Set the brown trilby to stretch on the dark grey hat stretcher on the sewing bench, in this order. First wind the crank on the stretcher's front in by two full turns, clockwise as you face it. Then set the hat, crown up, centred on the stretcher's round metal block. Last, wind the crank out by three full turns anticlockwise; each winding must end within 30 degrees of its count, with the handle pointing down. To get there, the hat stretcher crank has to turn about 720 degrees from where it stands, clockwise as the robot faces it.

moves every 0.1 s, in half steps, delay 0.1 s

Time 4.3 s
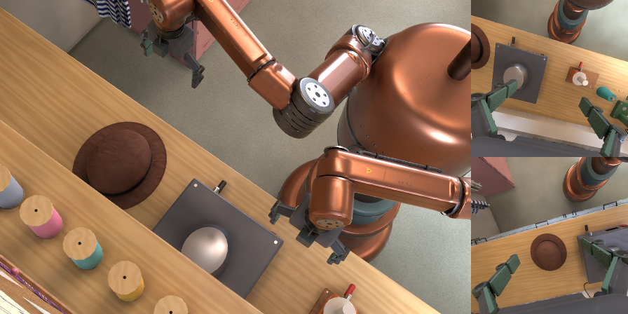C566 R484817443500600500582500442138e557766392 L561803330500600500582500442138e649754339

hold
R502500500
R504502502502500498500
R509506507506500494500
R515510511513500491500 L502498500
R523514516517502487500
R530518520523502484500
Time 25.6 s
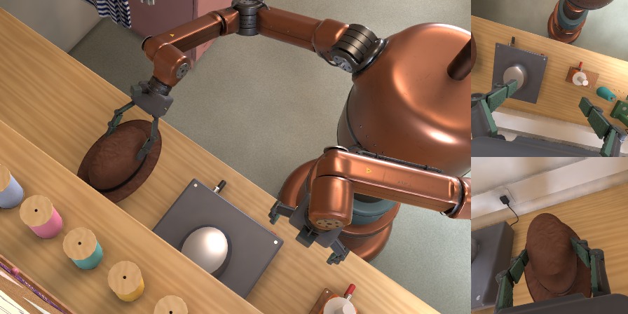C566 R453869412451559436420500560097e538859517 L561803330500600500582500442138e649754339

hold
R502492498498500500500
hold
R500498500498500500494
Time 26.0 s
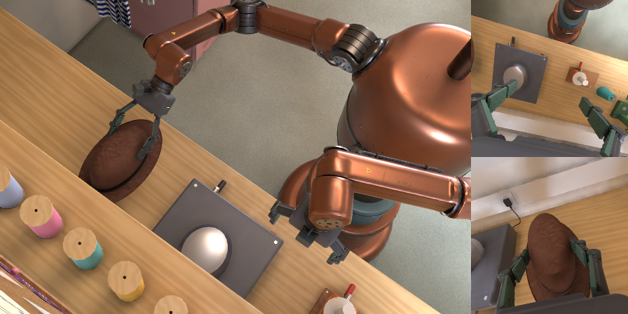C566 R454867411451559436420500560093e537858517 L561803330500600500582500442138e649754339

hold
hold
hold
hold
R502498498
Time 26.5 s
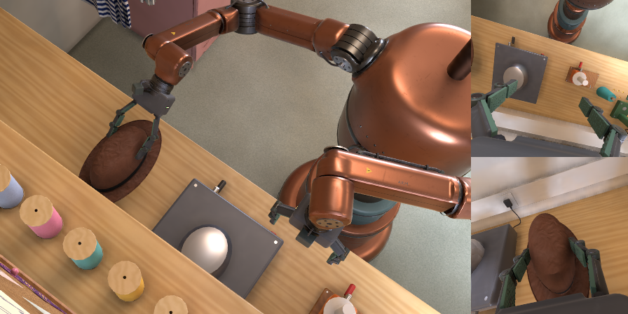C566 R454867411451559435420500560091e537858517 L561803330500600500582500442138e649754339

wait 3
R509492493
R518484481
R535470465
R550456448
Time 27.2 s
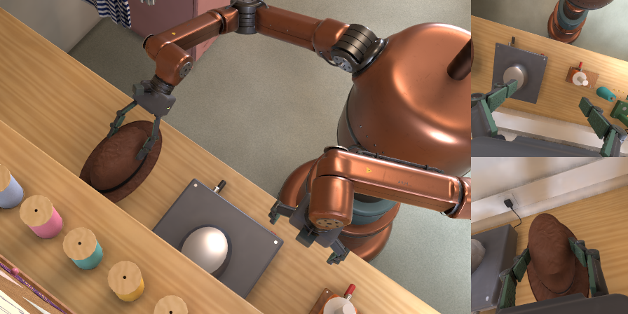C566 R455866410451559435420500560091e537857517 L561803330500600500582500442138e649754339

R566442431500498500500
R577434420
R583428412
R587428409500498500500e452458450
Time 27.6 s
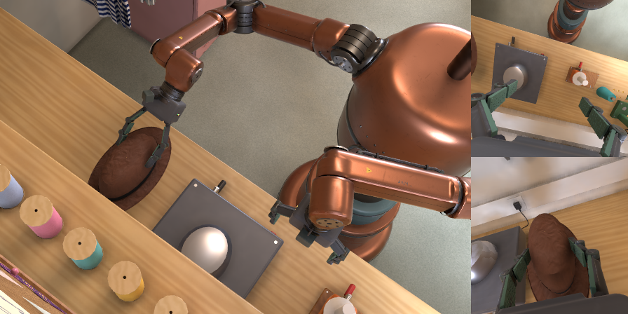C566 R464858400451559435420500560091e532852513 L561803330500600500582500442138e649754339

R592440403
R598456397500496500500
R601474396
R601486396
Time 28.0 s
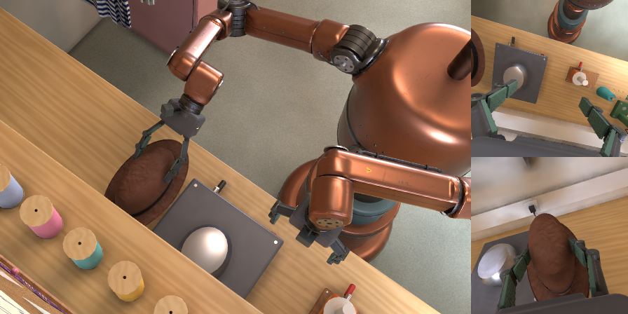C566 R478849385452559435420500560091e524846504 L561803330500600500582500442138e649754339

R598494397
R598496399
R594496401e468514391
R592496405500496500500
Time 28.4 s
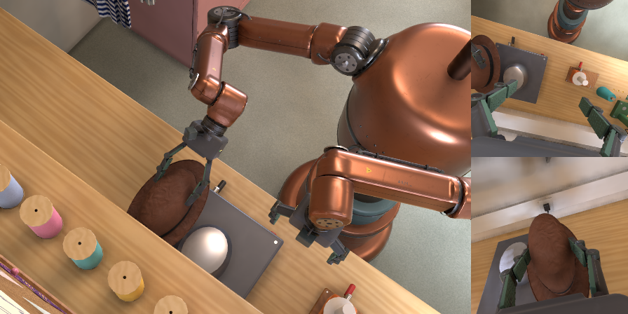C566 R492848370452559435419500559091e518846489 L561803330500600500582500442138e649754339

R588498407
R587498411
R583502414
R576508422498498500500
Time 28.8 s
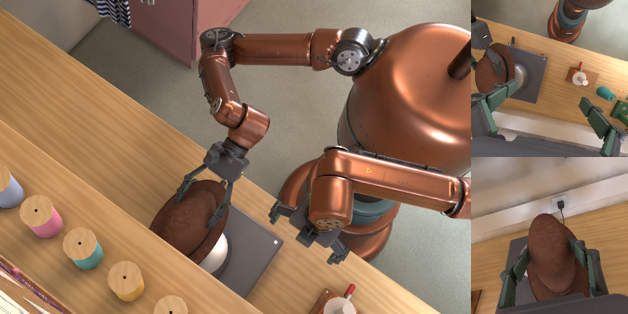C566 R505848355453559435419500558091e515848472 L561803330500600500582500442138e649754339

R559524440
R539538461
R522542480
R509538493
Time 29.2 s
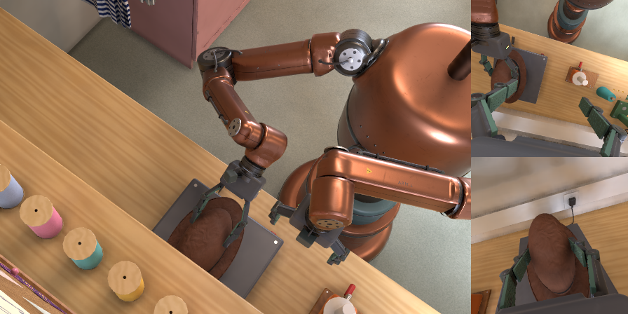C566 R514852346453559434418500558091e516852463 L561803330500600500582500442138e649754339

R504532498
R502530498500500500510
R502530498500500500506
R502534498500500500509
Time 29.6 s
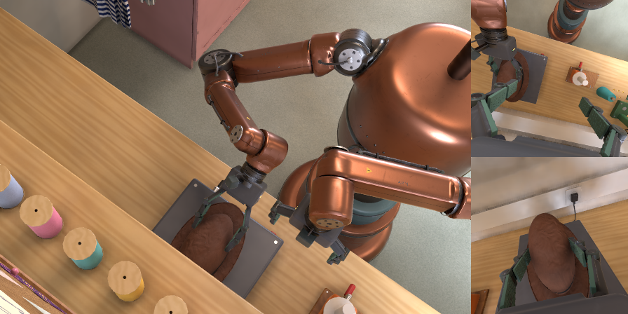C566 R515857346453558434418500558094e517854464 L561803330500600500582500442138e649754339

R498534498
R498532500500500498505
R500532500
R500532498502500498504
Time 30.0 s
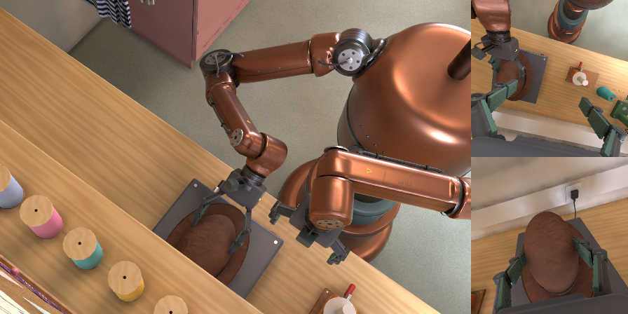C566 R515862346453558434418500558108e518857465 L561803330500600500582500442138e649754339

R500534498
R498536498
R498540498
R498540496
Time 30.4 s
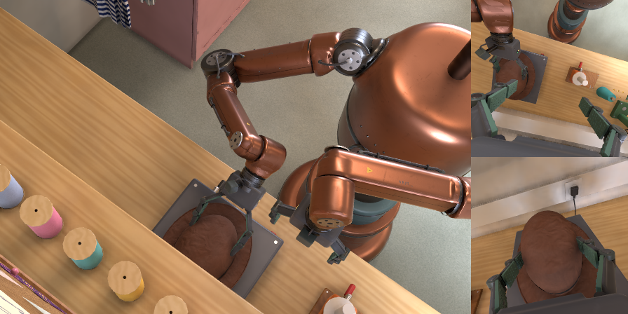C566 R515866346453559434419500558119e519859466 L561803330500600500582500442138e649754339

R498536496500498500500
R498534498
R500528498
hold
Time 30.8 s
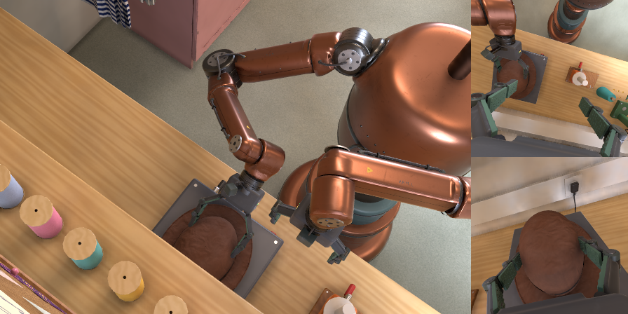C566 R514870345452557433419500558124e520861468 L561803331500600500582500442138e649754339

hold
hold
R498518498504498496509
hold
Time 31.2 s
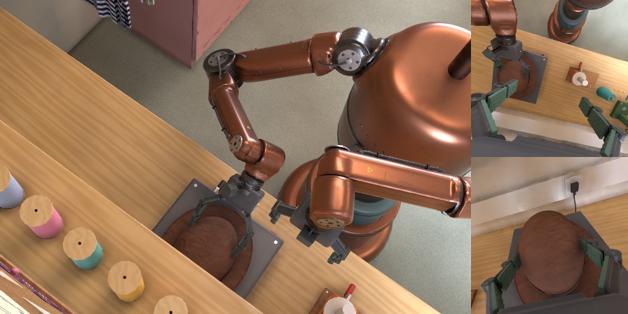C566 R514871345452557433419500558126e520861468 L561803331500600500582500442138e649754339

R498508496
hold
hold
hold
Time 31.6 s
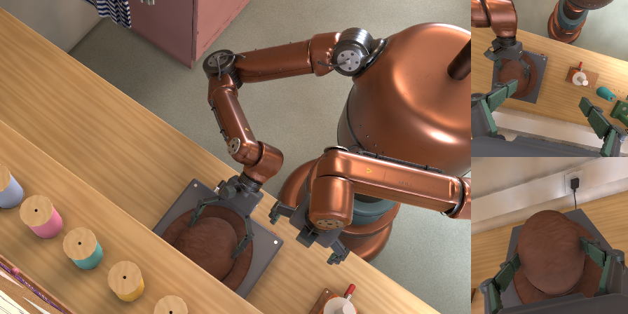C566 R514872345453559434418500558129e520861468 L561803330500600500582500442138e649754339

hold
hold
R500500498500498500510
hold
hold
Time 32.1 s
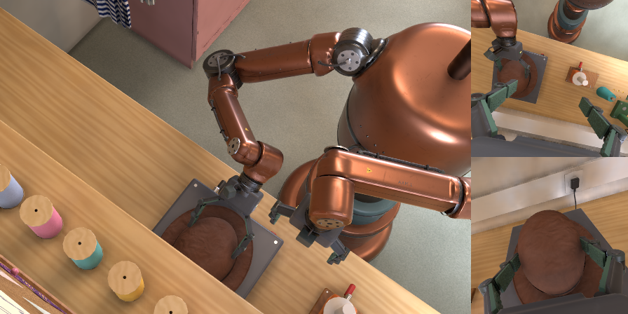C566 R514873345454559434418500558134e520861468 L561803330500600500582500442138e649754339

hold
R506494506500500500500
R513490517504500498500
R525482534508500495500
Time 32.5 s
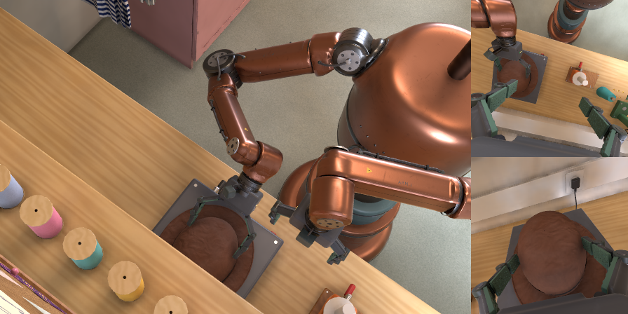C566 R515872346454559434418500557138e520861468 L561803330500600500582500442138e649754339

R538474557515500491500
R548470580519500485460
R552472600525500482460
R547482618530500478460
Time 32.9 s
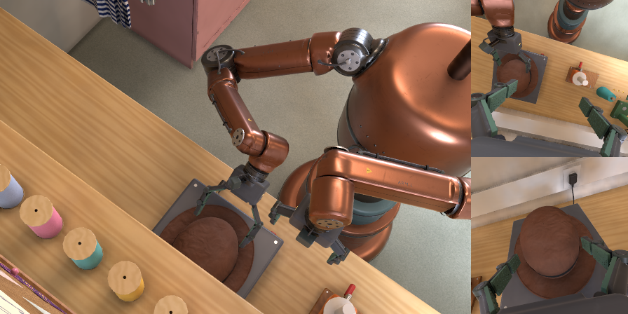C566 R521868356458567439418500557131e518856471 L561803330500600500582500442138e649754339

R534498631534500477460
R519516638536500475460
R505530641538500475460e505466589
R495546636536500475460
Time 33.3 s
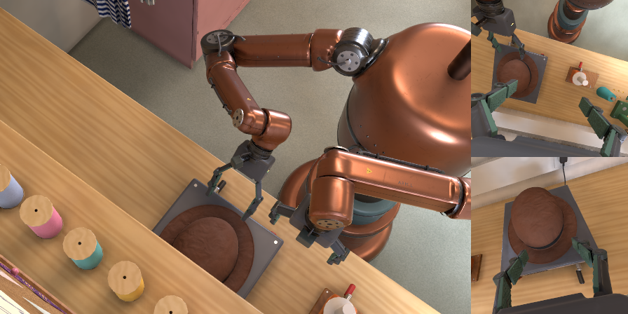C566 R525869375467581452418500557095e517850482 L561803330500600500582500442138e649754339

R490560632536500475460
R489578613532502478460
R489596587527502482468
R494608556521502488500
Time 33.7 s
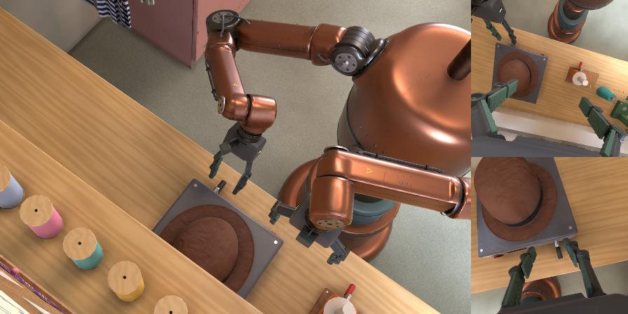C566 R523879393477591466418500557059e521848496 L561803330500600500582500442138e649754339

R496610526515500491500
R499600508
R500580498
R502556496
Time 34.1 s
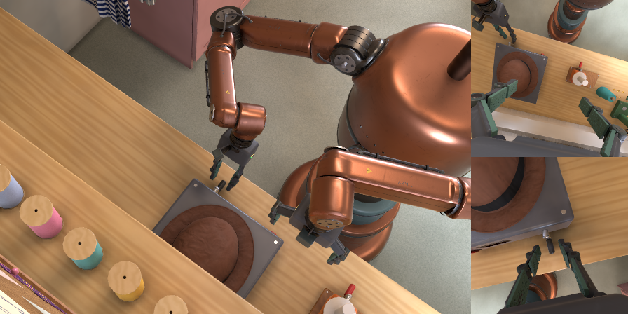C566 R522895396480594472418500557045e524853499 L561803330500600500582500442138e649754339

hold
hold
hold
hold
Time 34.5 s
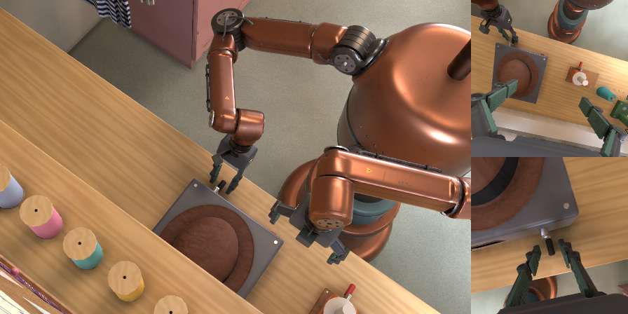C566 R522899396480594472418500557045e525854499 L561803330500600500582500442138e649754339

hold
R500520498500500500488
R498538496500500500470e512524501
R498540496
hold
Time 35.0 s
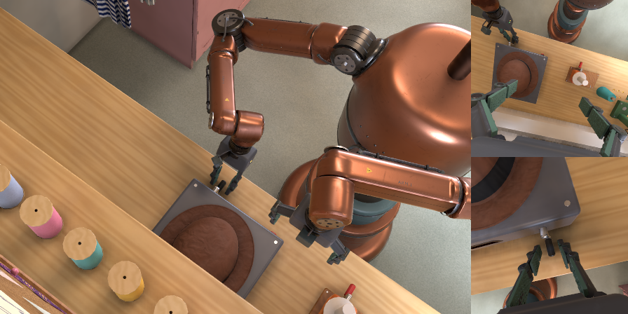C566 R522903396480594472418500558034e526857499 L561803330500600500582500442138e649754339

R500510498
hold
hold
R498500502
R483500513
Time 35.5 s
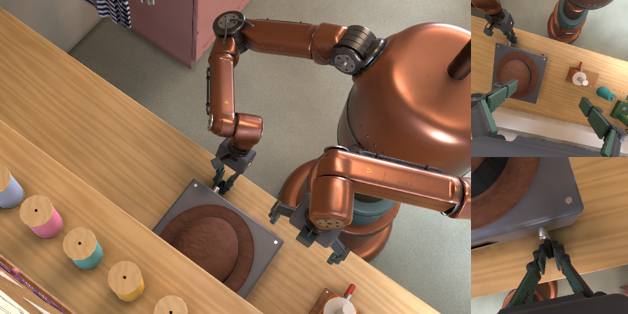C566 R522904395480594472418500557017e527858499 L561803330500600500582500442138e649754339

R468496524
R455482533
R455466533
R466446525
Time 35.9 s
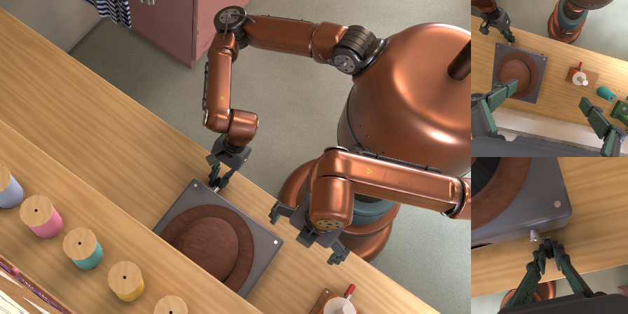C566 R517903399480594472418500557017e527854503 L561803330500600500582500442138e649754339

R479430514
R496420502
R513416491
R530422478
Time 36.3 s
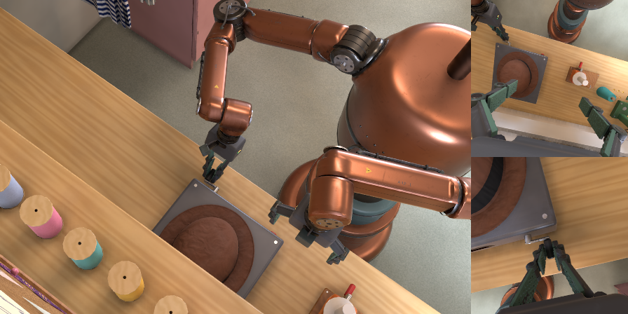C566 R514892401480594472418500558017e525848504 L561803331500600500581500442138e649754339

R545436467
R557458460
R562480457
R564502457
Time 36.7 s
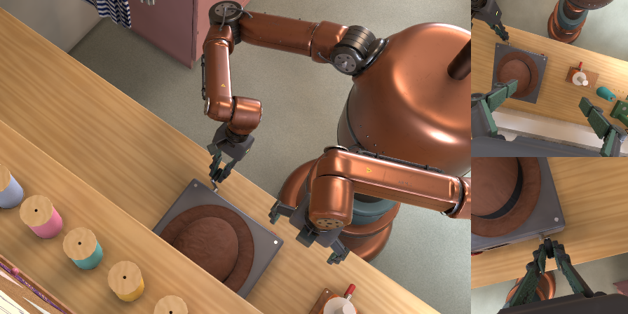C566 R521884396480594472418500558017e521846497 L561803330500600500582500442138e649754339

R559520461e492538443
R549538466
R538554473
R521570484
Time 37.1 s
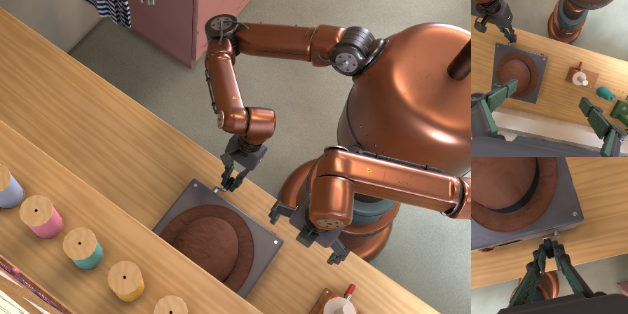C566 R529889391480594472418499558017e520852489 L561803330500600500582500442138e649754339

R508578495
R489578509
R472574522
R457554533
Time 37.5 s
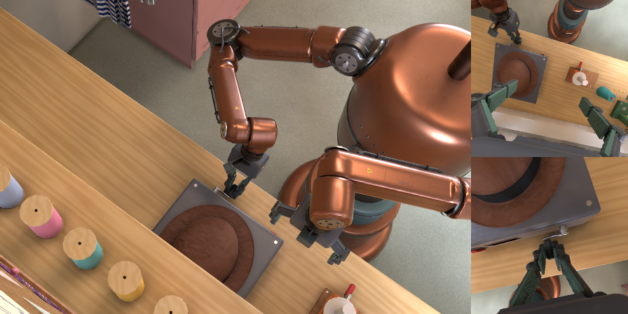C566 R529900390480594471418500557017e523857492 L561803330500600500582500442138e649754339

R445534540
R438510543
R436496545
R443478542
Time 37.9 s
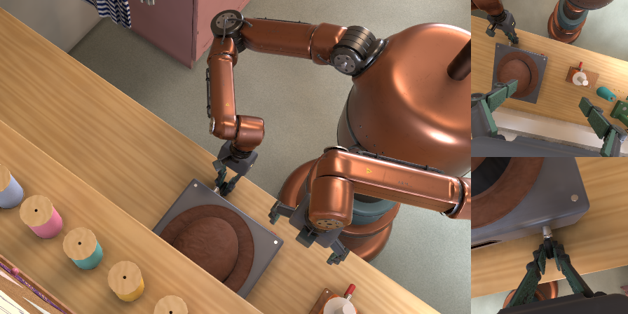C566 R521904396481594472418500557017e525854500 L561803330500600500581500442138e649754339

R451466536
R464448525
R477432516
R494420504e486464495
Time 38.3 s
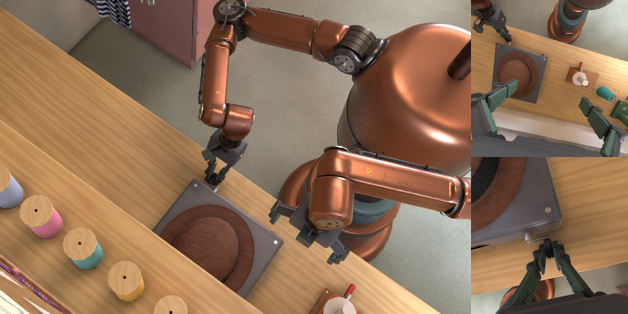C566 R515899401481594472418500557017e525847505 L561803330500600500582500442138e649754339

R511414491
R530422478
R547434468
R559458459
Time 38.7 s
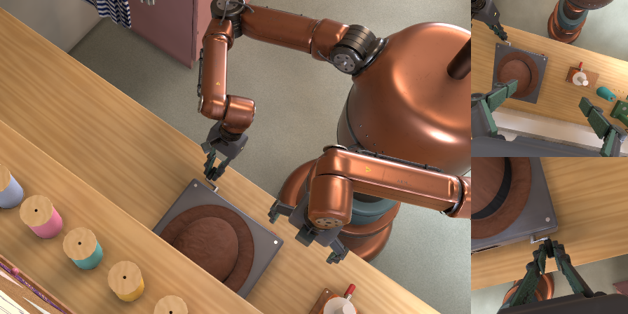C566 R516887400479594473419499558017e522843502 L561803331500600500581500442138e649754339

R566482455
R564504455
R559522459
R549540466
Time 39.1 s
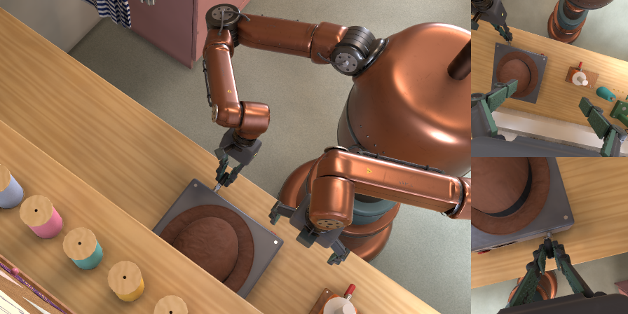C566 R525885393479594472418499558017e519845493 L561803330500600500582500442138e649754339

R538556473
R523570484
R508578495
R491578507
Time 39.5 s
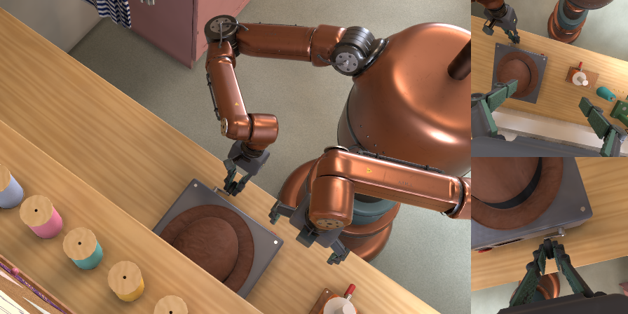C566 R530894390480594472418500557017e520851490 L561803330500600500582500442138e649754339

R474572520
R457554531
R449534536
R457516531
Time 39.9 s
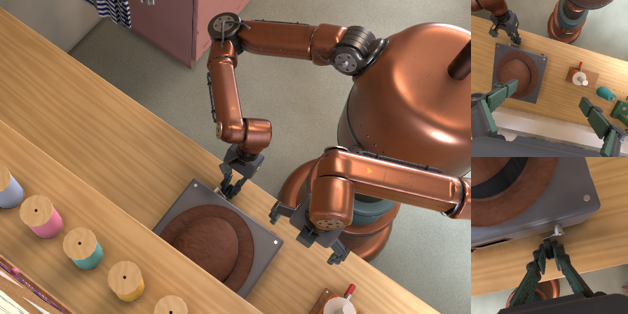C566 R526904393480594472418500557017e523853496 L561803330500600500582500442138e649754339

hold
hold
hold
hold
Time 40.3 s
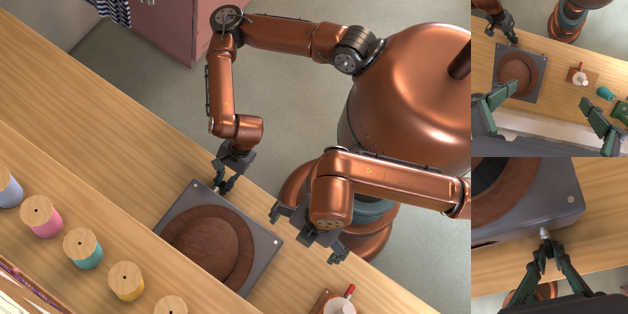C566 R522905395480594472418500557017e524851499 L561803330500600500582500442138e649754339

hold
R483496513
R468494524e508488527
R457484531e507474535
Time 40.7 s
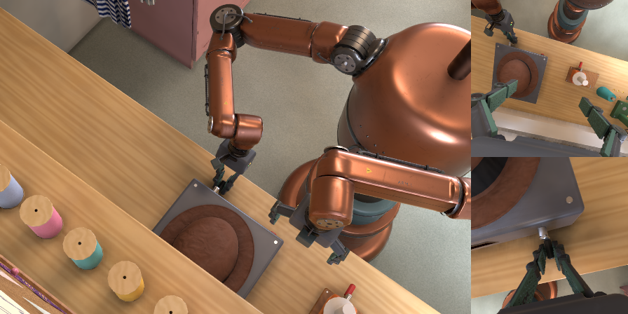C566 R521904396480594472418500557017e524850501 L561803330500600500581500442138e649754339

R457474531
R466456525
R476440518
R491428509
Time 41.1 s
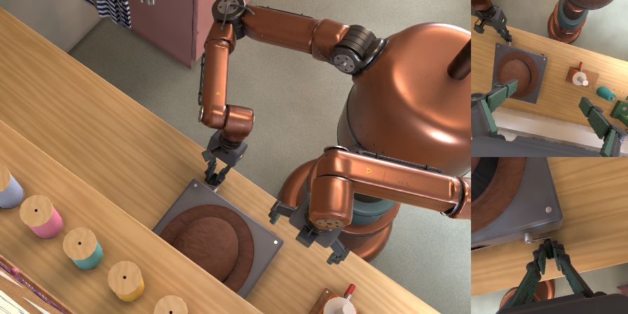C566 R515900400480594472418500557017e524845505 L561803330500600500582500442138e649754339

R504422498
R519424487
R534430477
R549446468
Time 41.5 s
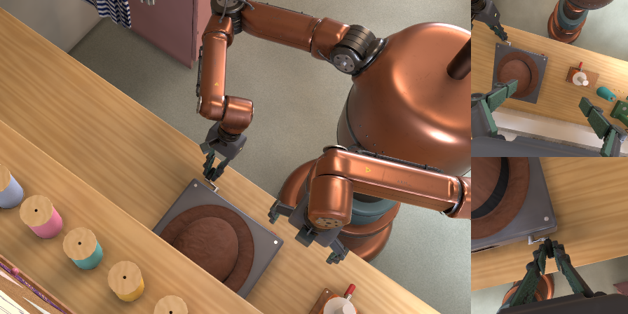C566 R515888400480594473419499558018e522839504 L561803331500600500581500442138e649754339

R557464460
R561486459
R557502458
R555520462
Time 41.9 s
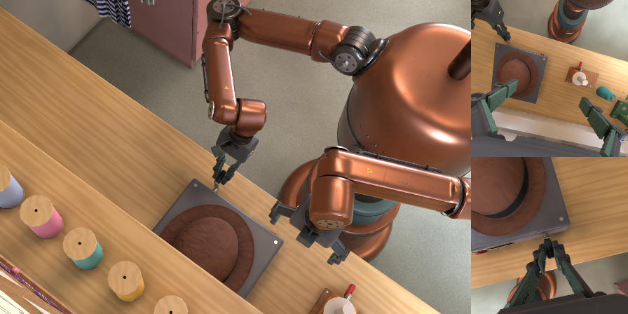C566 R523884395479594472418499558017e519841496 L561803330500600500582500442138e649754339

R549536466
R538548473
R528560480
R515570491
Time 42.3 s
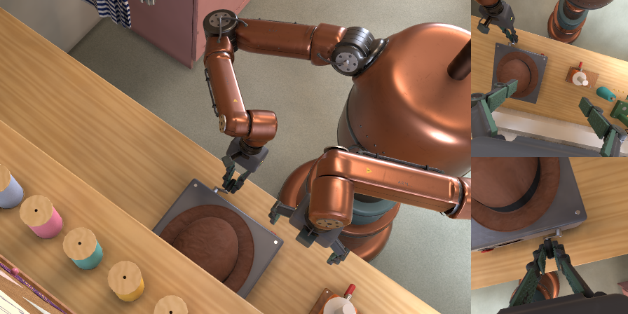C566 R529890390480594472418500558017e518846490 L561803330500600500582500442138e649754339

R500576502
R485572513
R470564522
R459546531
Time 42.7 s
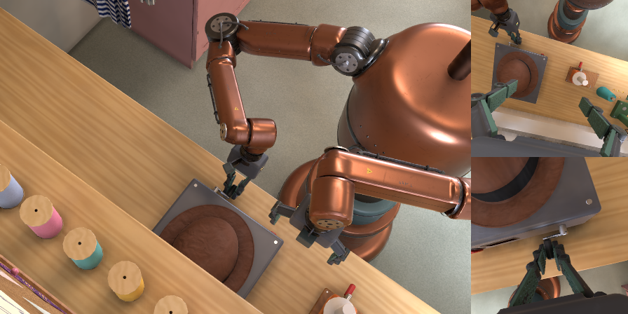C566 R529901390480594472418500557017e521850493 L561803330500600500582500442138e649754339

R453528534
R462512529
R475502518
hold
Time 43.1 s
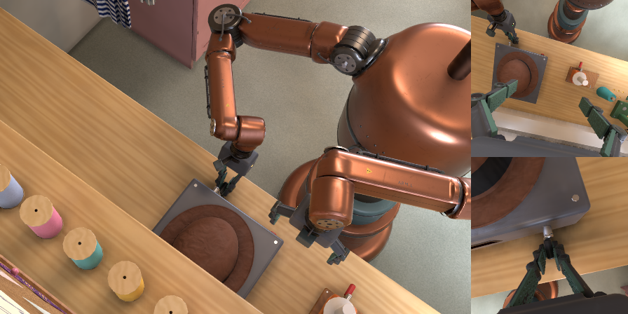C566 R523905395480594472418500557017e523848499 L561803330500600500582500442138e649754339

hold
hold
hold
R500498500500500500529
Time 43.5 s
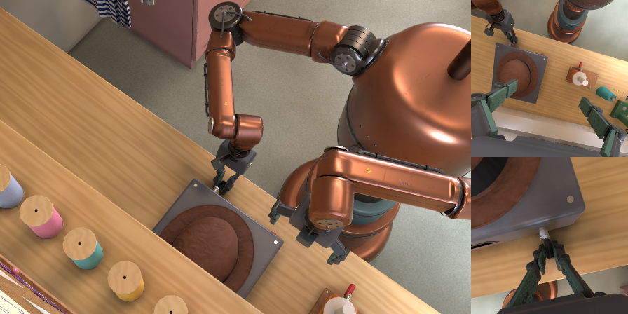C566 R522905395480594472418500557017e523848500 L561803330500600500582500442138e649754339

hold
hold
hold
hold
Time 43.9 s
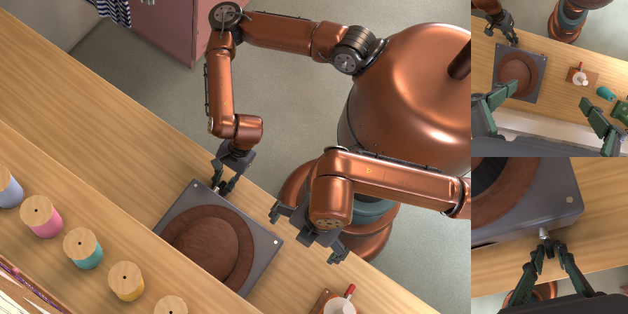C566 R522905395480594472418500557037e523848500 L561803330500600500582500442138e649754339

hold
hold
hold
R502492502
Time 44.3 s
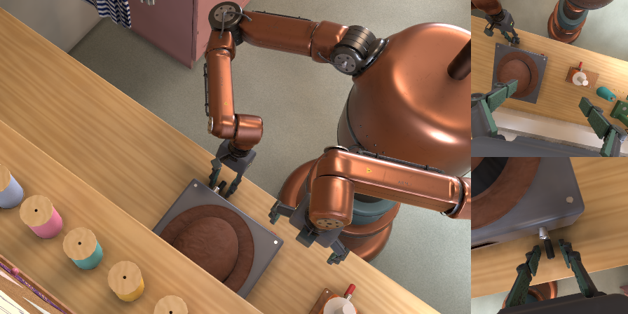C566 R522905395480594472418500557046e523848500 L561803330500600500582500442138e649754339

R502478502
R501452508e496480504
R497424514
R486402527500500500540
